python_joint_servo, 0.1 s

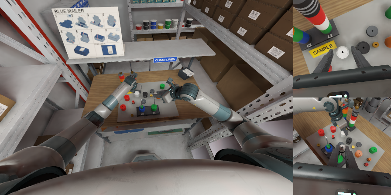R joints 27 41 -42 135 -143 74 23, 540 -112 255, 54 46 -71, 66 -75 1, 20. L joints 39 8 -45 76 -159 77 27, 731 37 74, 41 -11 -91, -26 -97 0, 66. Torso joints 923. Base. Head -5 54. Camera 129 -8 798, 58 -5 -81, -9 -100 0
right.servo_j([0.478, 0.715, -0.739, 2.354, -2.498, 1.300, 0.399])
right.gripper.move(0.020)
left.servo_j([0.683, 0.136, -0.793, 1.324, -2.777, 1.348, 0.466])
left.gripper.move(0.066)
torso.move(0.923)
base.move(0.000, 0.000, 0.000)
head.move(-0.087, 0.942)

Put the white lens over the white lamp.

right.servo_j([0.453, 0.712, -0.748, 2.333, -2.523, 1.268, 0.386])
right.gripper.move(0.016)
left.servo_j([0.692, 0.148, -0.838, 1.291, -2.759, 1.302, 0.490])
